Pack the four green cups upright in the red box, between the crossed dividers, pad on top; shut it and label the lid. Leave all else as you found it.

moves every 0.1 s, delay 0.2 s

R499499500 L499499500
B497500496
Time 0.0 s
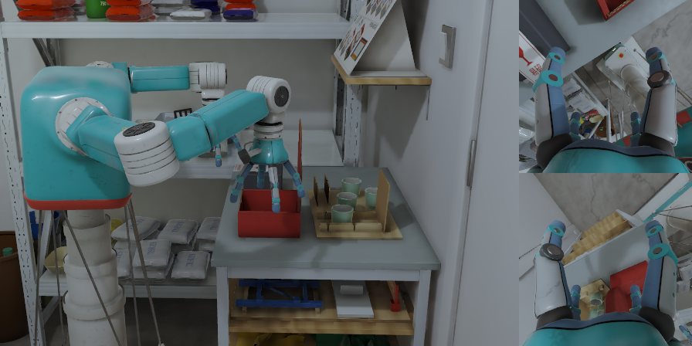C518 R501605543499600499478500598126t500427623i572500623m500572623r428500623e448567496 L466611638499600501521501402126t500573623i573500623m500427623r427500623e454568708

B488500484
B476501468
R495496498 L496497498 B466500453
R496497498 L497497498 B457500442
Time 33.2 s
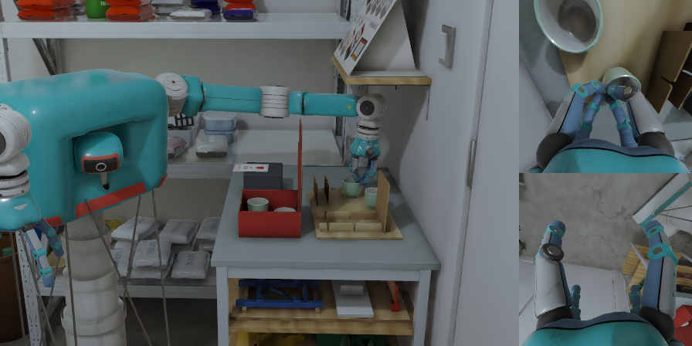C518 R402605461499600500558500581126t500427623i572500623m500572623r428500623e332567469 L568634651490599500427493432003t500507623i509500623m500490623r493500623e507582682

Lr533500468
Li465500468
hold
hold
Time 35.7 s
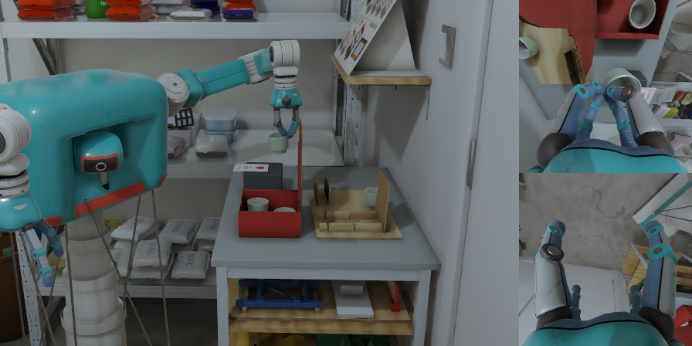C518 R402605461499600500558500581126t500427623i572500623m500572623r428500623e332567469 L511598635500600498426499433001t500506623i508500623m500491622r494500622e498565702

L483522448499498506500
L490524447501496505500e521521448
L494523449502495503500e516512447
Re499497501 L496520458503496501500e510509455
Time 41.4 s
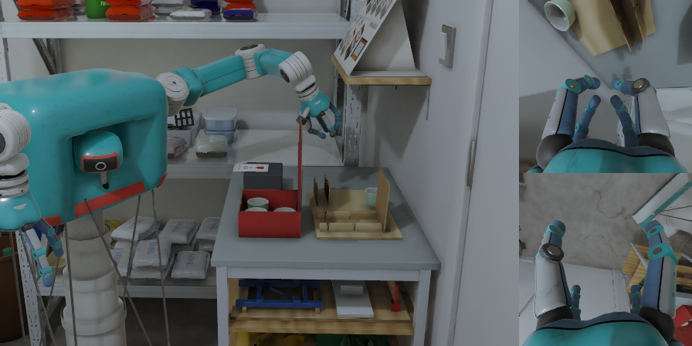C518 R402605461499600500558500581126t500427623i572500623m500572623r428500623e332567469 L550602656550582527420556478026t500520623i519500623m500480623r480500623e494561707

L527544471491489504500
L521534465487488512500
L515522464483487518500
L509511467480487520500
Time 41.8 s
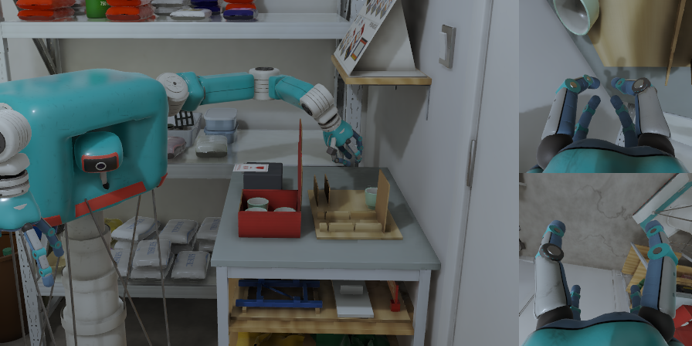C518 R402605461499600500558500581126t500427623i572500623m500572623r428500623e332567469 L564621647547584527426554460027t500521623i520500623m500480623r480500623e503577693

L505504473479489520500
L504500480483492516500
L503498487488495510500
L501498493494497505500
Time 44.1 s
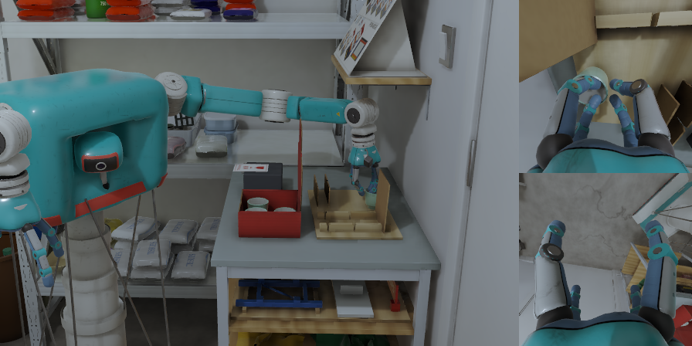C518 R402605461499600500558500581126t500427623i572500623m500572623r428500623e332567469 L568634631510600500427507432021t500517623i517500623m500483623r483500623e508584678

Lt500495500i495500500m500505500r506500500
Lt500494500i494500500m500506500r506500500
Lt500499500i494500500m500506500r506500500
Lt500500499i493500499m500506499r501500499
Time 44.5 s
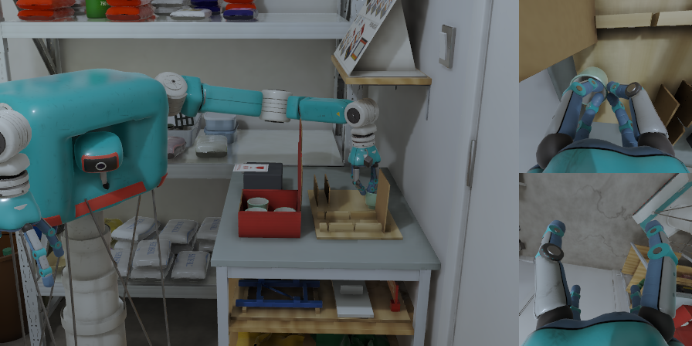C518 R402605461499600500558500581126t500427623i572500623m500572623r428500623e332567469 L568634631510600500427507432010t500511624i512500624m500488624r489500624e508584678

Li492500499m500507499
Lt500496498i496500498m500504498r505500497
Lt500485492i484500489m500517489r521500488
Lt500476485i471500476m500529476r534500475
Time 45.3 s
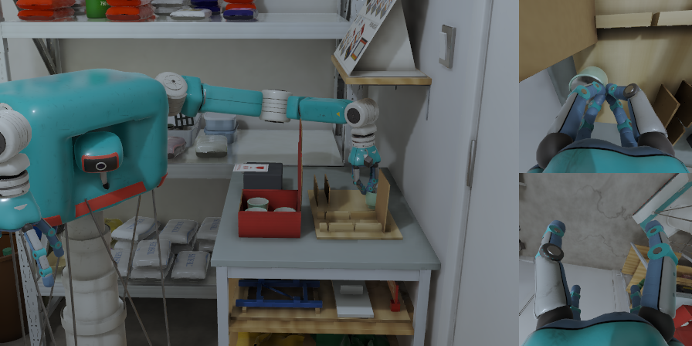C518 R402605461499600500558500581126t500427623i572500623m500572623r428500623e332567469 L568634631510600500427507432002t500508622i506500623m500493623r493500623e508584678

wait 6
L497492502501502495500
L493485505503504489500m499535466
L482483514506505484500
L471485523507506482500
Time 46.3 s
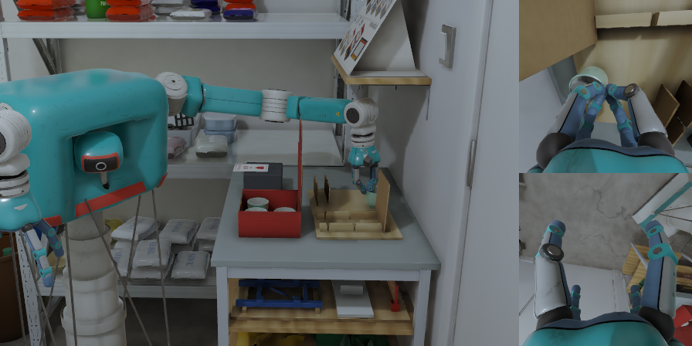C518 R402605461499600500558500581126t500427623i572500623m500572623r428500623e332567469 L568632631515599501426512434001t500508622i506500623m500493623r493500623e507583682

L462482529505503487500
L457476532503499495500
L455472533502496503500
L455470533502495509500
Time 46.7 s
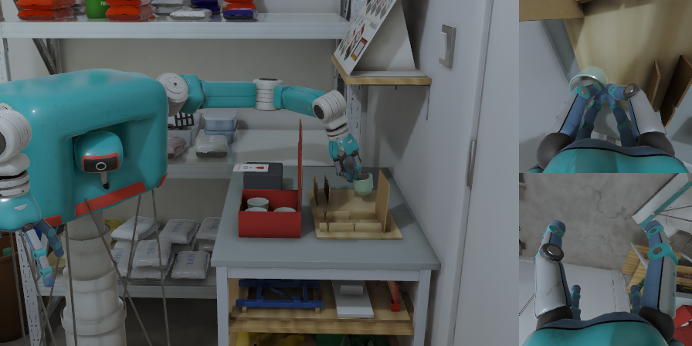C518 R402605461499600500558500581126t500427623i572500623m500572623r428500623e332567469 L556625642535593508427533440001t500508622i506500623m500493623r493500623e498574702

L453471528503497516500m499535466
L449475520503500521500t499475481m499535466
L445483507503506523500t499475481m499535466
L442491494503512522500t499475481m499535466
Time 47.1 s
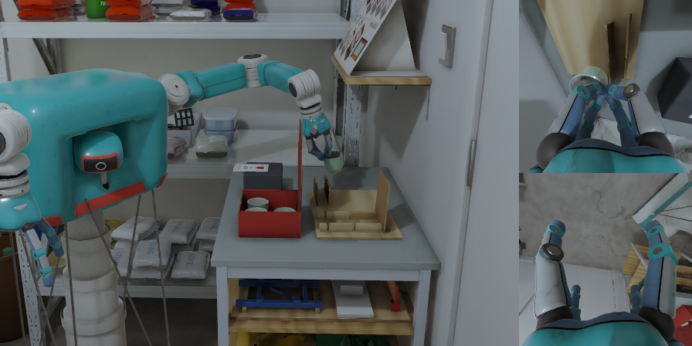C518 R402605461499600500558500581126t500427623i572500623m500572623r428500623e332567469 L535613654520597513426523437001t500508622i506500623m500493623r493500623e489559712

L446498478500513519500t499475481m499535466
L452502465497511514500t499475481m499535466
L462503454494506507500t499475481m498535466
L473503447492499500500t499475481m498535466
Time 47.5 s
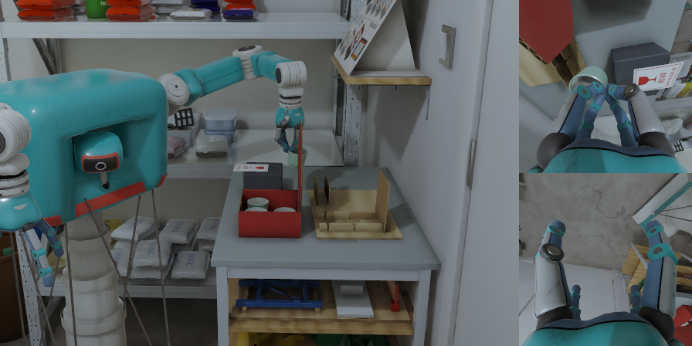C518 R402605461499600500558500581126t500427623i572500623m500572623r428500623e332567469 L512611649494599513414501450001t500508622i506500623m500493623r493500623e492562709

L486505443492492494500t499475481m498535466
L497506442492487489500t499475481m498536465e525523456
L504506452494486488500t499475481m498536465e519512461
L507505467496487489500t499475481m498536465e512501472
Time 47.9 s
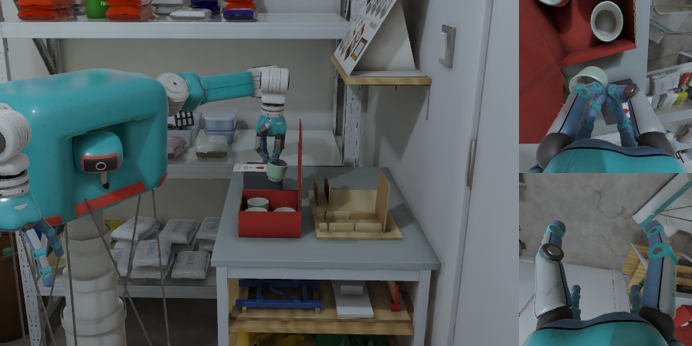C518 R402605461499600500558500581126t500427623i572500623m500572623r428500623e332567469 L503613626497600503416499446001t500508622i506500623m500493623r493500623e503574693

L506503483498492493500t499475481m498536465e506498485
Lt499475481m498536465
Lt499475481m498536465
Lt499475481m498536465
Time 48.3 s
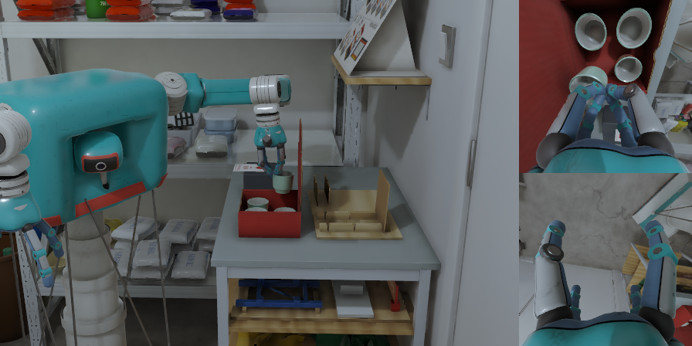C518 R402605461499600500558500581126t500427623i572500623m500572623r428500623e332567469 L505616613510599499425507434001t500508622i506500623m500493623r493500623e507574685

Lt499475481m498536465
Lt499475481m498536465
Lt499475481m498536465
L500499501t499475481m498536465
Lt499475481m498536465
Lt499475481m498536465
Lt499475481m498536465
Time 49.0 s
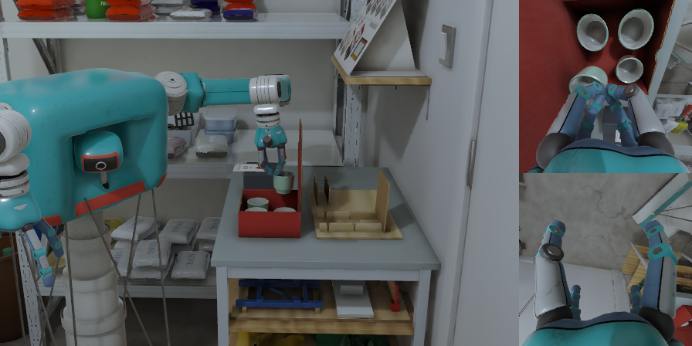C518 R402605461499600500558500581126t500427623i572500623m500572623r428500623e332567469 L506616614510599499425507434001t500508622i506500623m500493623r493500623e507574685

Lt499475481m498536464
L499502500t499475481m498536464
L500511500t499475481m498536465
L501520500t499475481m498536465
L501525500t499475481m498536465
L500526500t499475481m498536464
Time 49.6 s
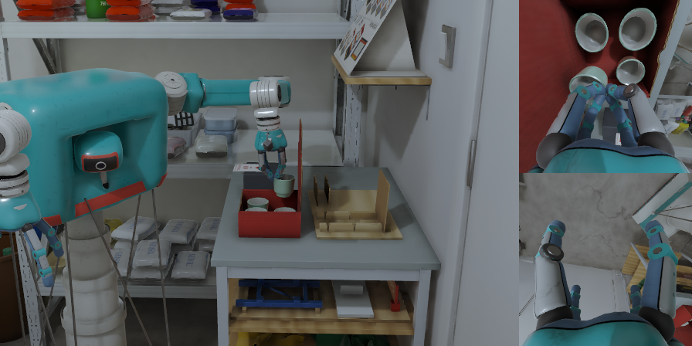C518 R402605461499600500558500581126t500427623i572500623m500572623r428500623e332567469 L506621613510599499425507434001t500508622i506500623m500493623r493500623e506577686

L499524500t499475481m498536464
L499520501t499475481m498536464
L499514501t499475481m498536464
L500509500t499484490i477500483m498525481r525500482
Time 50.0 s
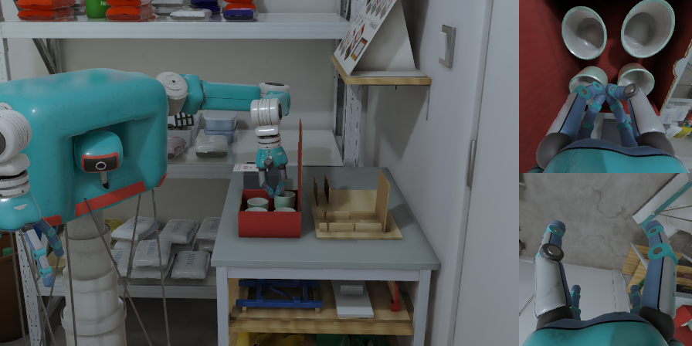C518 R402605461499600500558500581126t500427623i572500623m500572623r428500623e332567469 L506631613510599499425507434001t500508622i506500623m500493623r493500623e506582686

L500504500t500497499i496500498m500505498r505500498
Lt500501500i501500500m500499500r499500500
Lt500501500i502500500m500498500r498500500
Lt500500499
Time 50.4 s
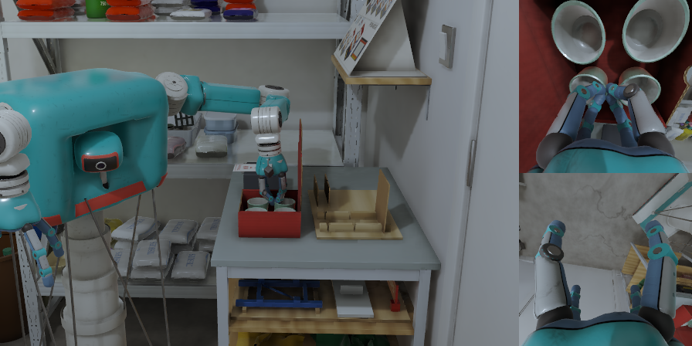C518 R402605461499600500558500581126t500427623i572500623m500572623r428500623e332567469 L506634613510599499425507434005t500510623i508500623m500492624r491500624e505583686

hold
Lt500503499i506500500m500494500r495500499
Lt500505499i507500500m500493500r495500499
L500498500t500506499i508500500m500493500r494500499
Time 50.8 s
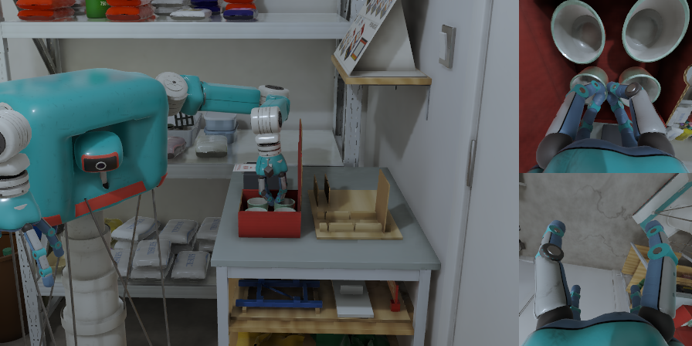C518 R402605461499600500558500581126t500427623i572500623m500572623r428500623e332567469 L506634614510599499425507434008t500511623i509500623m500490623r489500623e505583686

Lt500503500i504500500m500496500r497500500
Lt500503500i504500500m500496500r496500500
L501499501t500501501r498500501
L501498500m500498500
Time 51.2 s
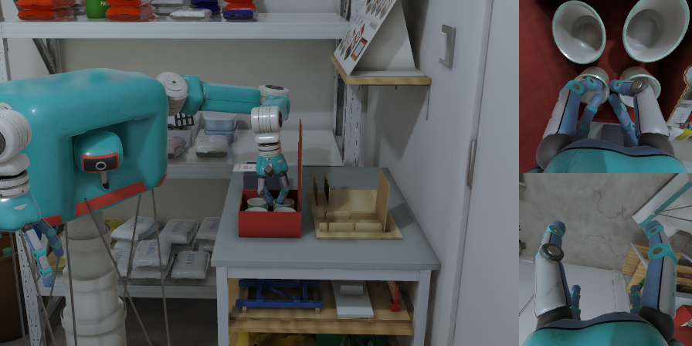C518 R402605461499600500558500581126t500427623i572500623m500572623r428500623e332567469 L506634613510599499425507434019t500517622i516500623m500484623r484500623e505583686

L501498500
L501498500
hold
hold
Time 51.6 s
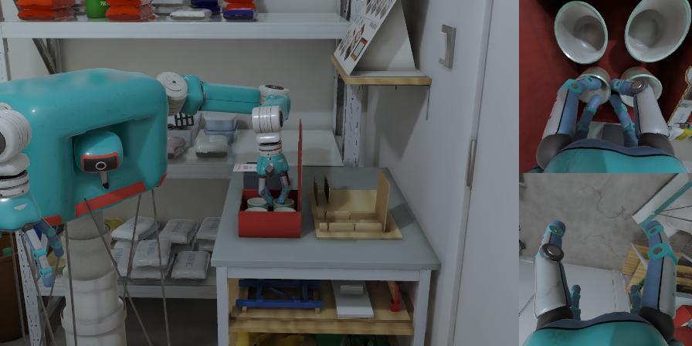C518 R402605461499600500558500581126t500427623i572500623m500572623r428500623e332567469 L507634613510599499425507434022t500517623i518500623m500482623r482500623e505583686

hold
L500490501
L498481502500499501500
L492475510499496505500
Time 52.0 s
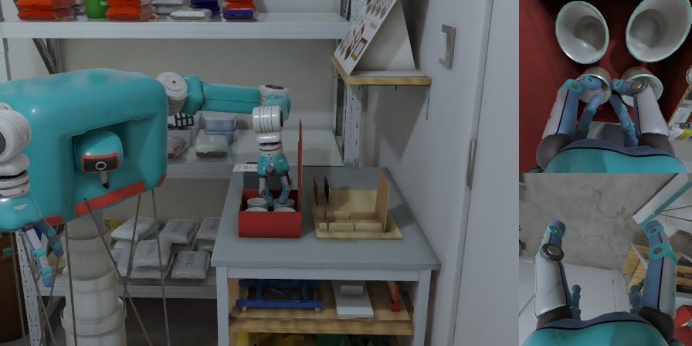C518 R402605461499600500558500581126t500427623i572500623m500572623r428500623e332567469 L507633613510599499425507434022t500517623i518500623m500482623r482500623e506582686

L486474521498492511500
L482477536498491518500
L481482546499494524500
L485486549499502526500
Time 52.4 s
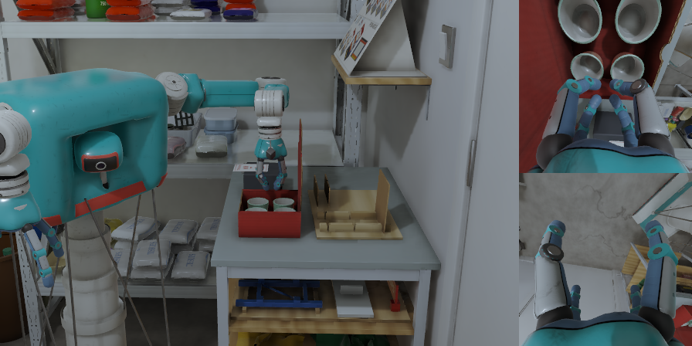C518 R402605461499600500558500581126t500427623i572500623m500572623r428500623e332567469 L502623622495600497432494427022t500517623i518500623m500482623r482500623e502575696

L491489547497511526500
L497492541493517524500
L504494534488518522500m500501500
L513497528483516519500
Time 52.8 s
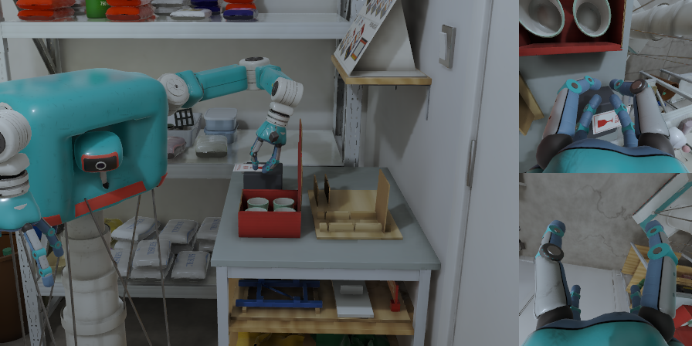C518 R402605461499600500558500581126t500427623i572500623m500572623r428500623e332567469 L497618642458591495431465437022t500517623i518500623m500482623r482500623e491564711

L523499523480511517500
L536502515480499514500
L547506507484489510500
L553509500496484502500
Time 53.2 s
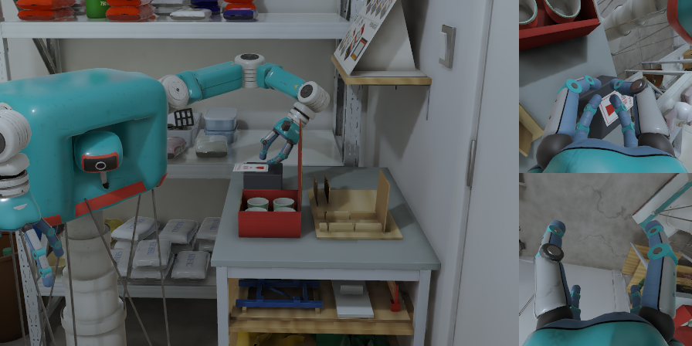C518 R402605461499600500558500581126t500427623i572500623m500572623r428500623e332567469 L506617651436574478437433460021t500517623i518500623m500483623r482500623e489566713

L554509494507483494500
L549509493516488486500
L542509495521493481500
L535508497522497479500
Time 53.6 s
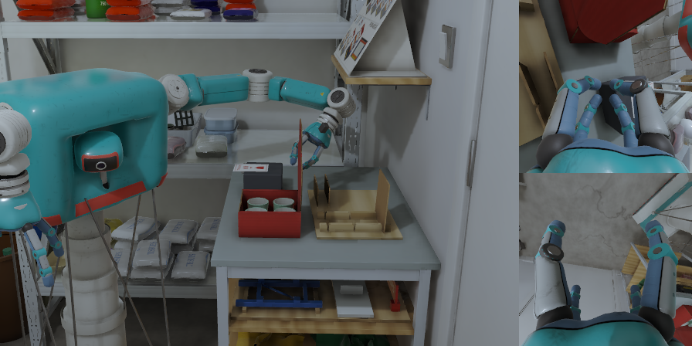C518 R402605461499600500558500581126t500427623i572500623m500572623r428500623e332567469 L526621650443575467445435447021t500517623i518500623m500483623r482500623e494574708

L530507498521499479500
L522506499517500483500
L515503500511501488500
L507501500506501493500
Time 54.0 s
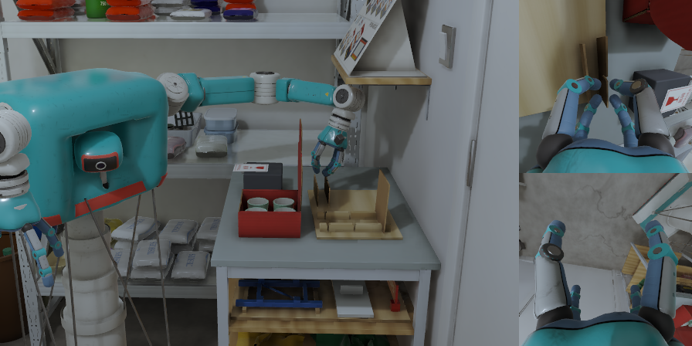C518 R402605461499600500558500581126t500427623i572500623m500572623r428500623e332567469 L541626650469595492433472431021t500517623i518500623m500483623r482500623e500575699

hold
hold
hold
hold
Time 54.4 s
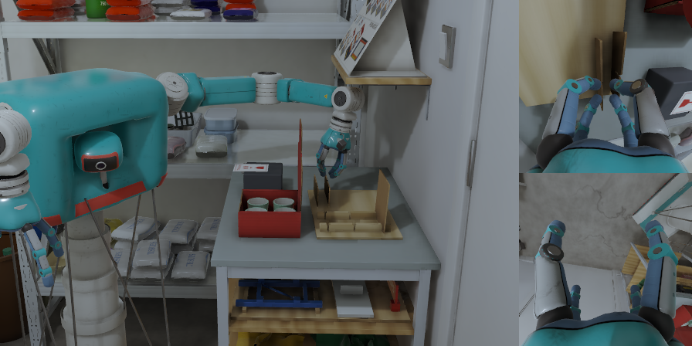C518 R402605461499600500558500581126t500427623i572500623m500572623r428500623e332567469 L544627650477597500431484429021t500517623i518500623m500483623r482500623e501575697

L500506500
L501513499500501500500
L500516500
L500514500
L499508500
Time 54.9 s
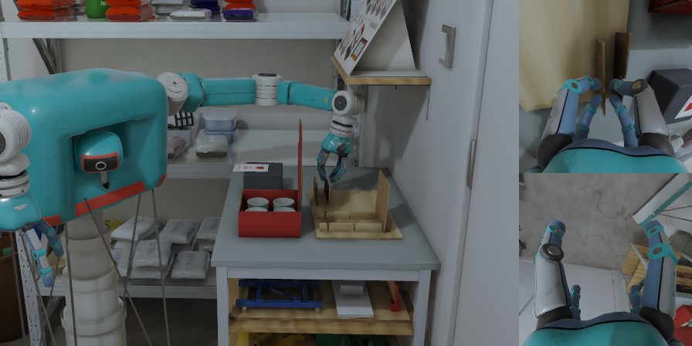C518 R402605461499600500558500581126t500427623i572500623m500572623r428500623e332567469 L544632649476597501430484430021t500517623i518500623m500483623r482500623e502577696

L499502501
hold
Lt500496500i497500500m500504500r505500500
Lt500495500i496500500r506500500
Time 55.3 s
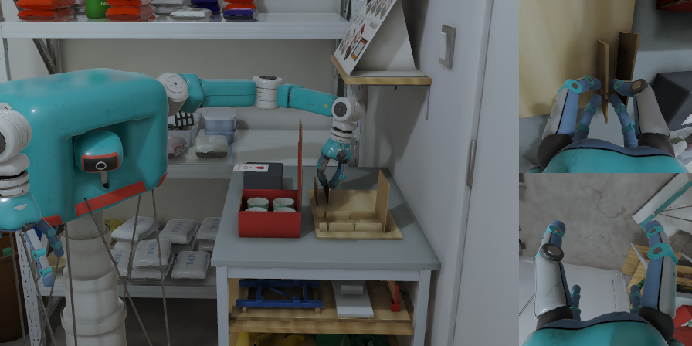C518 R402605461499600500558500581126t500427623i572500623m500572623r428500623e332567469 L544634650476597501430484430021t500517623i518500623m500483623r482500623e501578696

Lt500495500m500505500
Lt500495500i496500500m500505500r506500499
Lt500495500i496500500m500505500r506500499
L500499500t500495500i496500500m500505500r506500500
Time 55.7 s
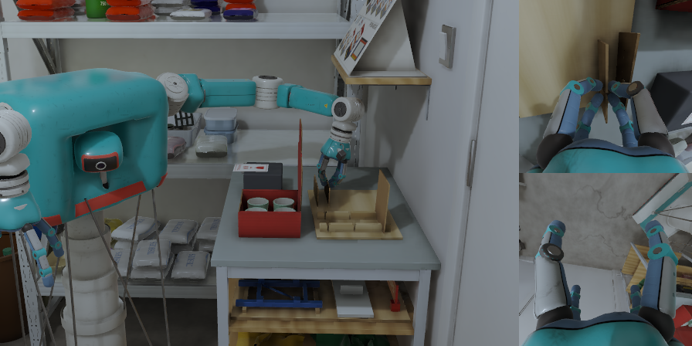C518 R402605461499600500558500581126t500427623i572500623m500572623r428500623e332567469 L544634650476597501430484430011t500512623i514500623m500487623r488500624e501578696

Lt500495500i495500500m500505500r505500500
Lt500498500i497500500m500500499r500500499
Lt500496497i494500497m500508496r507500496
Lt500492494i488500492m500514491r514500491
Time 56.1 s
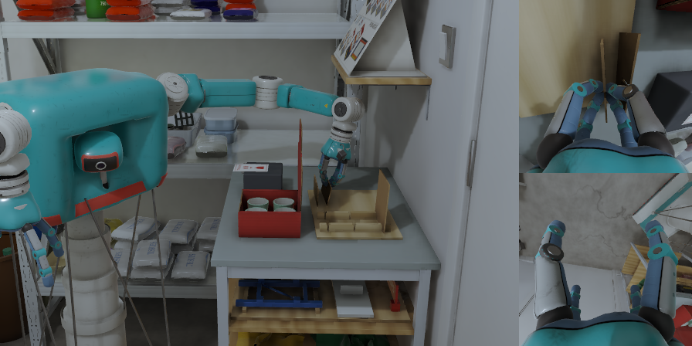C518 R402605461499600500558500581126t500427623i572500623m500572623r428500623e332567469 L544634650477597501430484430005t500508624i512500624m500490624r491500624e502578696

Lt500488492i484500490m500518489r518500489
Lt500489493i486500491
Lt500490494i487500492m500516491
Lm500515491r516500490
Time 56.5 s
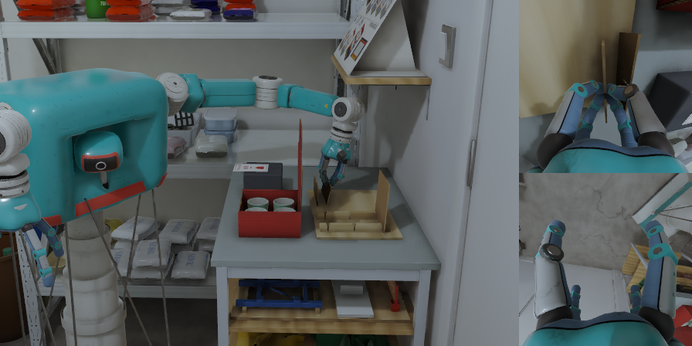C518 R402605461499600500558500581126t500427623i572500623m500572623r428500623e332567469 L544634649476597501430484430002t500507622i509500622m500492623r492500623e502578696

hold
L499497500
L499492501501500497500
L499486501503500492500
L498486502505500484500
L496488504508499477500
L491482508508499474500
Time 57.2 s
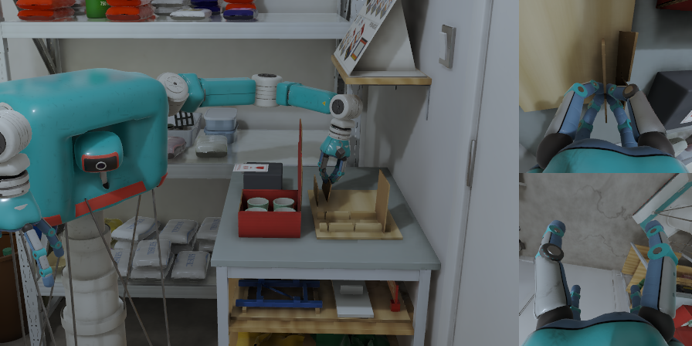C518 R402605461499600500558500581126t500427623i572500623m500572623r428500623e332567469 L544631650485599504429492430002t500507622i509500622m500492623r492500623e500574699

L485472511506499476500
L477462514504502488500
L470458514504505501500
L465465509504512510500
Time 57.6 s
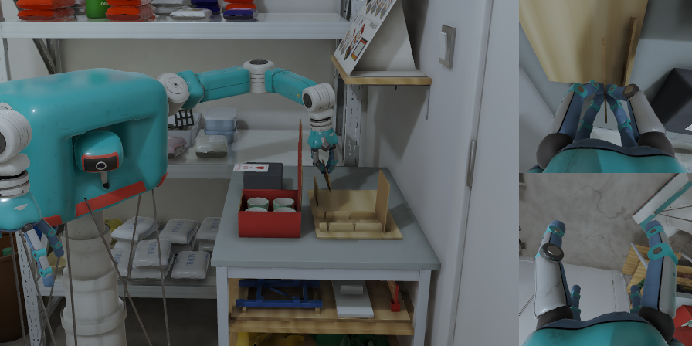C518 R402605461499600500558500581126t500427623i572500623m500572623r428500623e332567469 L541622654519597514432523430002t500507622i509500622m500492623r492500623e492562709

L461476502504520516500
L462487495504525517500
L465494489502526516500
L467499483500527514500
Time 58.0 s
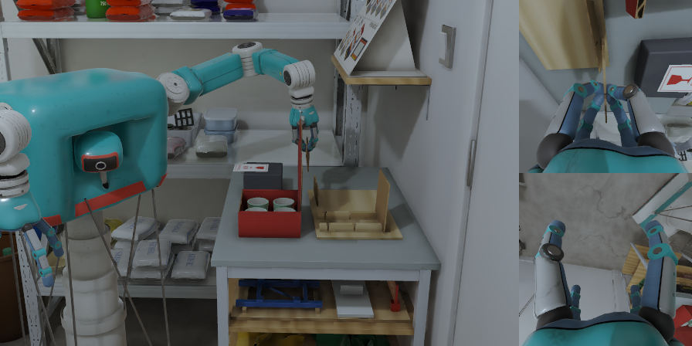C518 R402605461499600500558500581126t500427623i572500623m500572623r428500623e332567469 L525609656507598517416515448002t500507622i509500622m500492623r492500623e488555712

L468501477498528513500
L470503471496529511500i488500493m499515491e514512488
L473505467493529509500m499515491e516515483
L476505462492529507500m499515491
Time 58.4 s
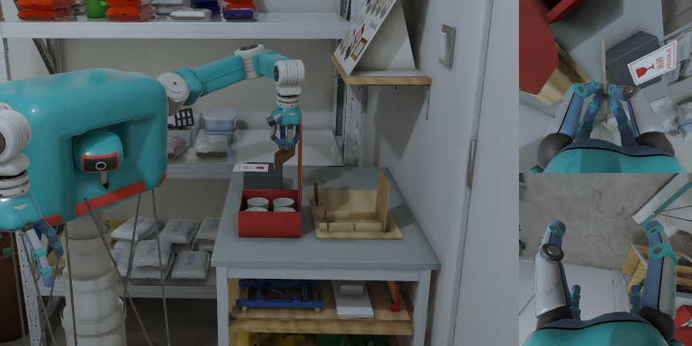C518 R402605461499600500558500581126t500427623i572500623m500572623r428500623e332567469 L511609648494599515401496487002t500507622i509500622m500492623r492500623e493559708

L480506458491528506500m498515491
L486507453491528503500m498515491
L491508451491529500500m498515491
L498508451492529497500m498515491
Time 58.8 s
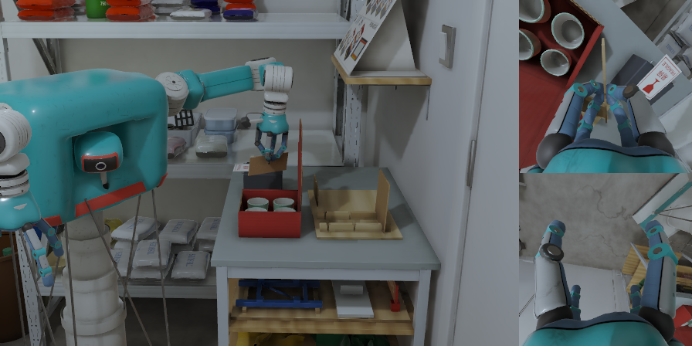C518 R402605461499600500558500581126t500427623i572500623m500572623r428500623e332567469 L502611633489599508404487525002t500507622i509500622m500492623r493500623e499566700

L503507454494526494500m498515491
L504505464497520493500m498515491e511504467
L504503475498514494500m498515491e506493477
L502501488499508497500m498515491e503494490
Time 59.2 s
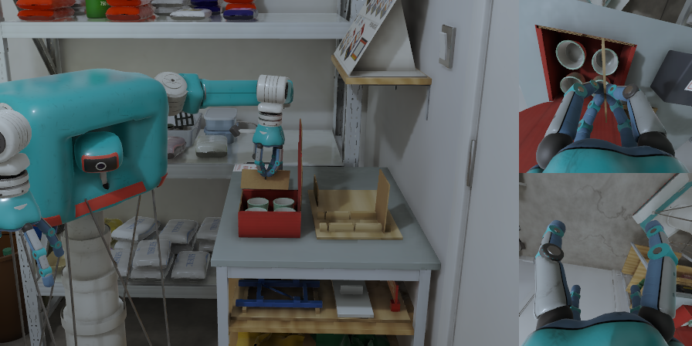C518 R402605461499600500558500581126t500427623i572500623m500572623r428500623e332567469 L501616609496600501425496566002t500507622i509500622m500492623r493500623e509576679

Lt499490494m498515491
Lt499490494m498515491
Lt499490494m498515491
L500500501t499490494m498515491
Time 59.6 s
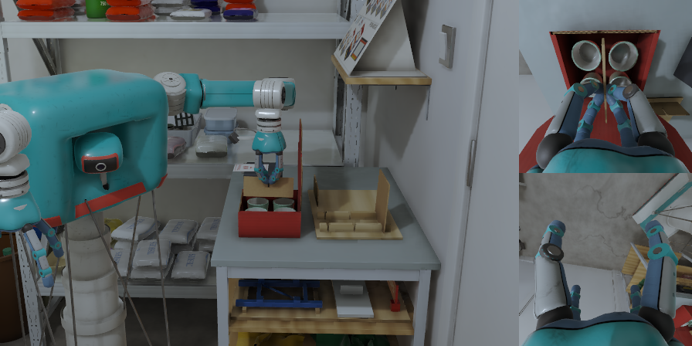C518 R402605461499600500558500581126t500427623i572500623m500572623r428500623e333567469 L502617605500600500432500574002t500507622i509500622m500492623r493500623e510575676

L503506501499502500500t499490494m498515491
L506514501499504500500t499490494m498515491
L504517501t499490494m498515491
L501518501499501500500t499490494m498515491
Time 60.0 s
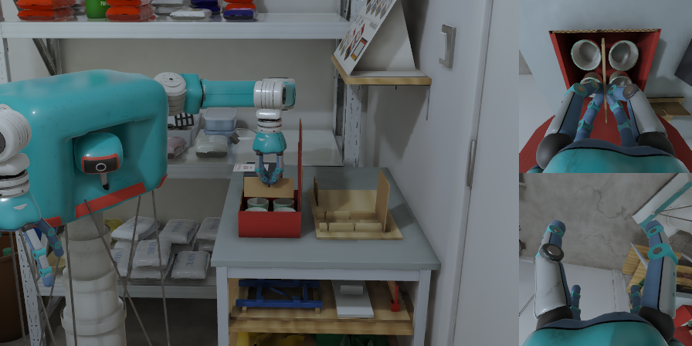C518 R402605461499600500558500581126t500427623i572500623m500572623r428500623e333567469 L503619605500600499434500575002t500507622i509500622m500492623r493500623e509576677

L500518501t499490494m498515491
L500520501t499490494m497515491
L499520500t499490494m497515491r517501489
L499518500t499492495i491500495m498512493r513500492
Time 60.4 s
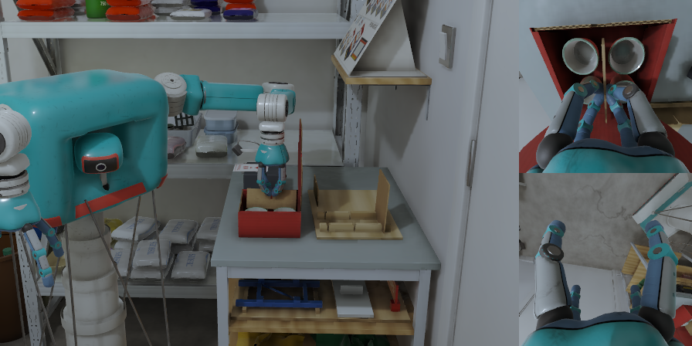C518 R402605461499600500558500581126t500427623i572500623m500572623r428500623e333567469 L504627605500600498435501576002t500507622i509500622m500492623r493500623e509581678

L499510500t500497499i497500499m499504498r504500498
Lt500501500i501500500m500499500r499500500
Lt500502500i502500500m500498500r498500500
Lt500503500i503500500m500497500r497500500
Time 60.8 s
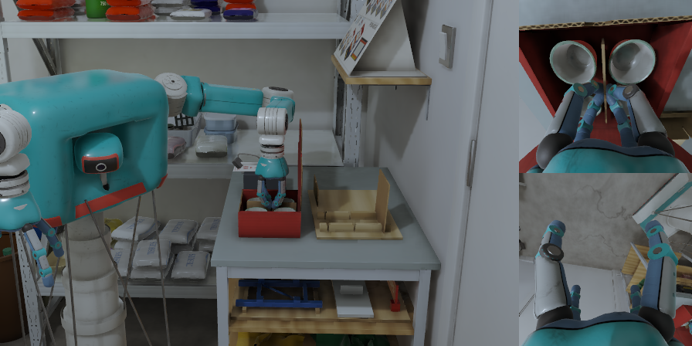C518 R402605461499600500558500581126t500427623i572500623m500572623r428500623e333567469 L504634605500600498435501576004t500508623i510500622m500491623r492500623e508583678

Lt500504500i503500500m500497500r497500500
Li503500500m500497500r497500500
Lr497500500
Li499500500r498500500
